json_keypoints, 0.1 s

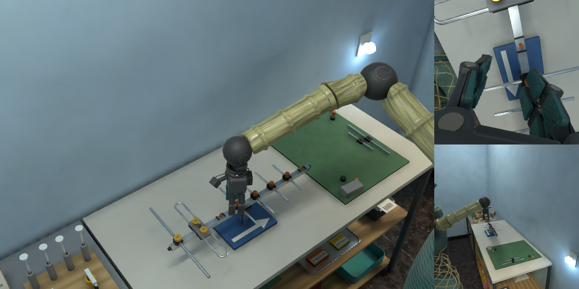R 742 116 1001, 1 0 -100, 74 -67 1, 53. Base. Camera 51 966 2231, 50 -55 -67, -74 -67 0
{"arm": {"points": [739.9, 116.3, 1120.7, 714.5, 140.8, 1000.3, 768.7, 91.4, 1001.1]}, "base": [0.0, 0.0, 0.000]}

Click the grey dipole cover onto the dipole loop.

{"arm": {"points": [721.2, 65.4, 1119.5, 693.3, 88.4, 999.3, 749.7, 41.4, 999.6]}}
